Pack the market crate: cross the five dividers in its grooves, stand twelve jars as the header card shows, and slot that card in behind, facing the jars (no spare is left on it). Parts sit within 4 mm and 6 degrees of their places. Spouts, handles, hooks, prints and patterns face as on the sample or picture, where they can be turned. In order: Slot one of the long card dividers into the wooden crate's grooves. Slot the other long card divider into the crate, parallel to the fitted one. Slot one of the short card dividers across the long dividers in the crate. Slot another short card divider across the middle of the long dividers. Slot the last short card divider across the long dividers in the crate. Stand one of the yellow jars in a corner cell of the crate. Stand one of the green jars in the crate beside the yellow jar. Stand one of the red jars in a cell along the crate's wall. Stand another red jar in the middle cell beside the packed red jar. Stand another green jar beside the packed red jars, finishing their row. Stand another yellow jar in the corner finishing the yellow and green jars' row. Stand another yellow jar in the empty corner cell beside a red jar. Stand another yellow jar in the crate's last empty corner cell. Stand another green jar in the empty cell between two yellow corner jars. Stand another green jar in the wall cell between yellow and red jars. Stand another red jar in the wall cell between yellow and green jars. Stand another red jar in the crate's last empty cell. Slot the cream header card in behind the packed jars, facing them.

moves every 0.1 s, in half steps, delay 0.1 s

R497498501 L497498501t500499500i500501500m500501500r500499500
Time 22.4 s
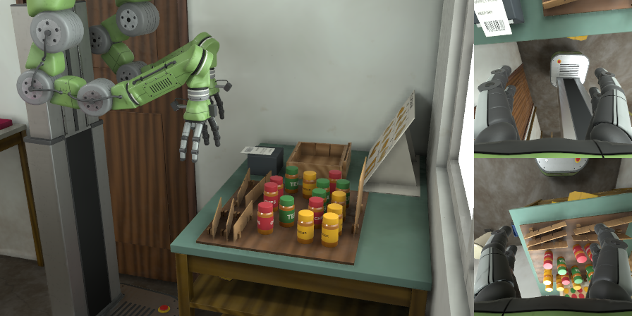C519 R476622610500600500540500592126t518426647i518574647m482574647r482426647e403584618 L477622687500600500460500408126t518574647i518426647m482426647r482574647e410587715

Lt500494500i500506500m500506500r500494500
Lt500488500i500512500m500512500r500488500
Lt500489500i500512500m500512500r500488500
Lt500491500i500511500m500511500r500489500
Lt500494500i500511500m500511500r500489500
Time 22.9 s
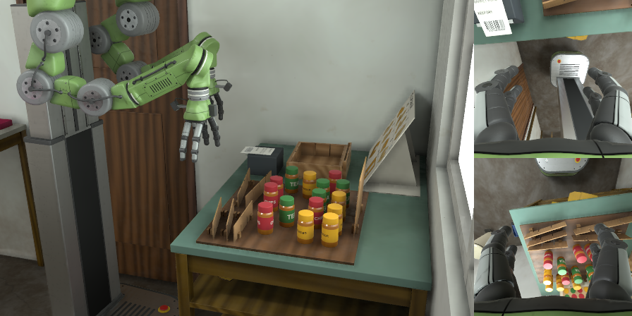C519 R475622610500600500540500592126t518426647i518574647m482574647r482426647e403584618 L477622687500600500460500408107t518562647i518439647m482439647r482561647e410587715

Lt500495500i500511500m500511500r500489500
Lt500495500i500511500m500511500r500489500
Lt500493500i500511500m500511500r500489500
L497498501t500492500i500511500m500511500r500489500
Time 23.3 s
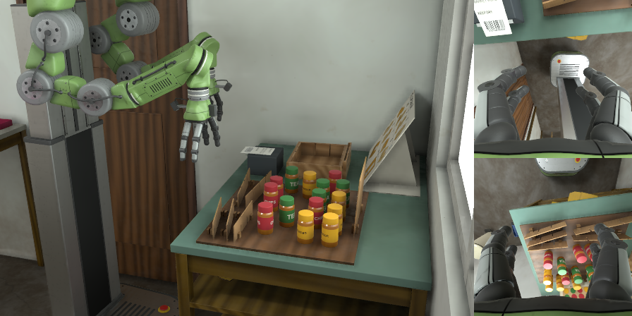C519 R475622610500600500540500592126t518426647i518574647m482574647r482426647e403584618 L477622687500600500460500408087t518555647i518451647m482451647r482549647e410587715

Lt500491500i500512500m500512500r500488500
L494498501t500491500i500512500m500512500r500488500
Lt500491500i500512500m500512500r500488500
L497498501t500492500i500512500m500512500r500488500
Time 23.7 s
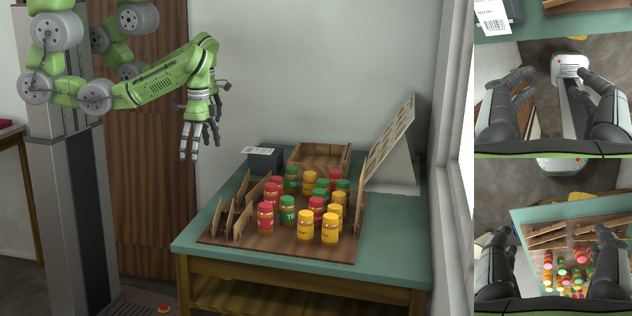C519 R476622610500600500540500592126t518426647i518574647m482574647r482426647e403584618 L476621687500600500460500408060t518542647i518467647m482467647r482533647e410587715

Lt500490500i500513500m500513500r500487500
Lt500488500i500513500m500513500r500487500
Lt500488500i500512500m500512500r500488500 B500501499
Lt500487500i500506500m500506500r500494500 B501505491
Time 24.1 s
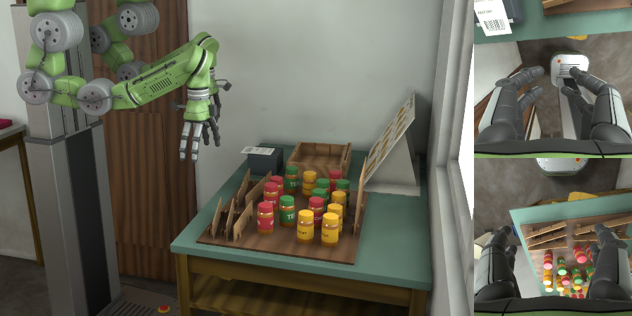C519 R475622610500600500540500592126t518426647i518574647m482574647r482426647e403584618 L476621687500600500460500408035t518531647i518480647m482480647r482520647e410587715

Lt500487500i500505500m500505500r500495500 B502513477
Lt500498499i500504499m500504499r500496499 B504522462
Lt500493497i500514495m500514495r500486495 B505530448
Lt500496500i500501500m500501500r500499500 B507536437
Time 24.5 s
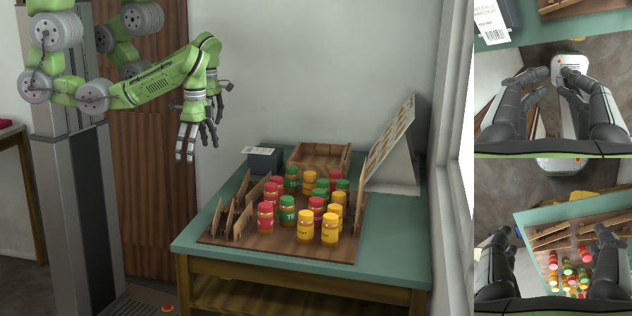C519 R473622607500600500547500588126t518426647i518574647m482574647r482426647e402584621 L480621684500600500453501412017t518520647i518487647m482487647r482513647e415587717

Lt500495499i500505498m500505498r500495498 B508541429
Lt500490497i500511495m500511495r500489495 B509543425
Lt500499500i500495501m500495501r500505501 B509543424
Lt500501502 B508541427
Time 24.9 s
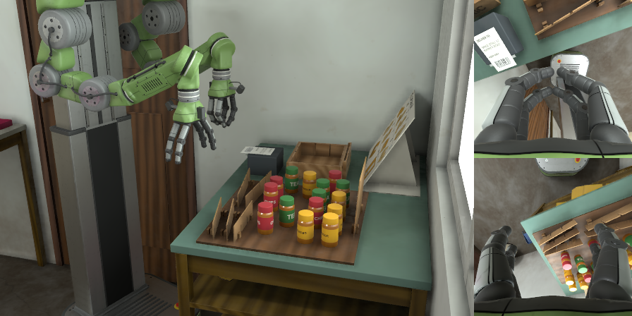C519 R468622604500600500566500575126t518426647i518574647m482574647r482426647e401584633 L492621677500600500434500425000t518511644i518496643m482493644r482507644e438587723

B507538433
B506533442
B505526454
B503518469
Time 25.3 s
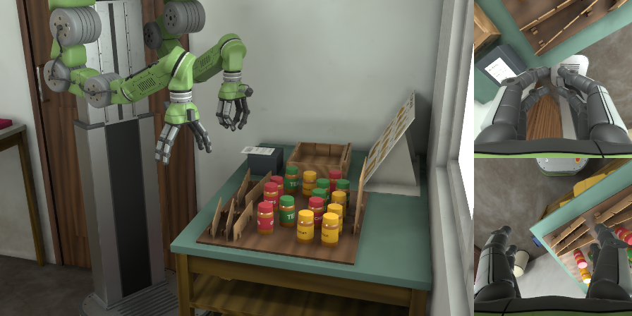C519 R464622602500600500577500564126t518426647i518574647m482574647r482426647e402584641 L499621670500600500423500436012t518514647i518486646m482486646r482514646e451586724

B502509484
R494500498
hold
hold
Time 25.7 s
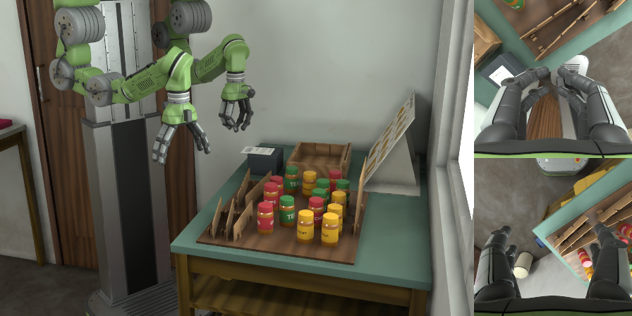C519 R462622601500600500580500560126t518426647i518574647m482574647r482426647e403584643 L501621668500600500420500440012t518514647i518486646m482486646r482514646e457586724

hold
hold
L508502498500494500500
L516502491498488499500
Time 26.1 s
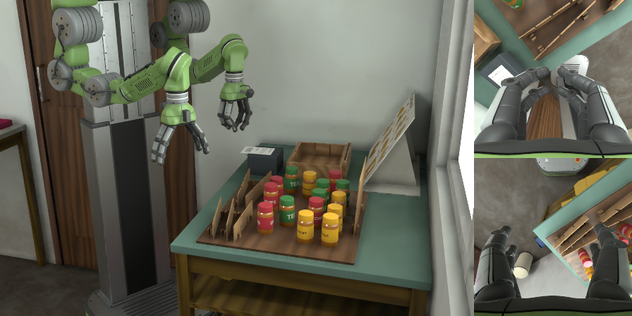C519 R462622601500600500580500561126t518426647i518574647m482574647r482426647e403584643 L501621667500600500420500439012t518514647i518486646m482486646r482514646e456587724

L519502486498478499500
L517500485500468500500
L517500485500462500500
L519502486500462500500
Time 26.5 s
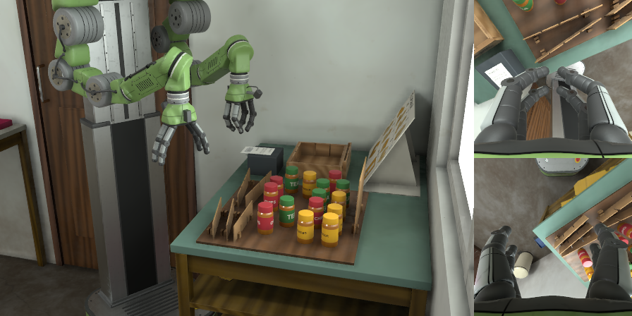C519 R462622601500600500580500561126t518426647i518574647m482574647r482426647e403584643 L505622665500600500433500426012t518514647i518486646m482486646r482514646e459588721

L518504488500462500500
L518504488500462500500
L518508488500462500500
L516510487498462499500
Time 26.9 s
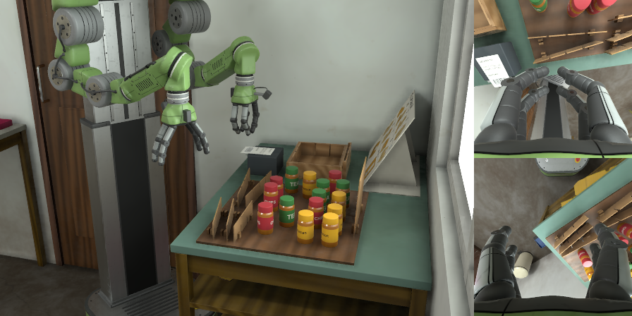C519 R462622601500600500580500561126t518426647i518574647m482574647r482426647e403584643 L510623661500600500458500409012t518514647i518486646m482486646r482514646e463588716

L515512488498462499500
L515514488500464500500
L514516490500464500500
L513516492501462498500
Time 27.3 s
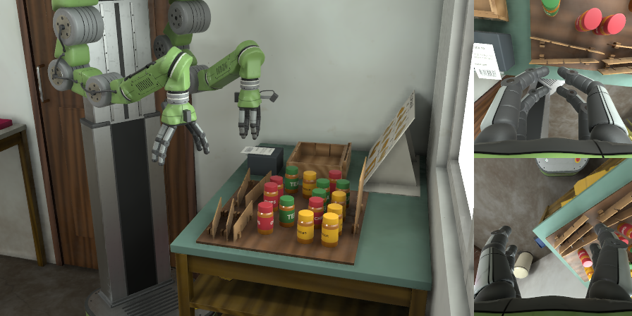C519 R462622601500600500580500560126t518426647i518574647m482574647r482426647e403584643 L513626659499600500481500402012t518514647i518486646m482486646r482514646e465591713

L513516492499462497500
L511518491500462500500e508514491
L510520492500462500500e507510493
L509520494500462500500e506508494
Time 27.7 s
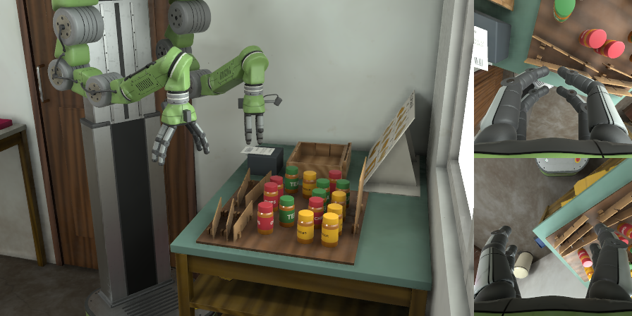C519 R462622601500600500580500561126t518426647i518574647m482574647r482426647e403584643 L516631657500600500512501401012t518514647i518486646m482486646r482514646e468594710

Re501498498 L509520494498462499500e506514494
L509520494498462499500
L509522494500462500500e505512496
L507522493500462500500e505506496
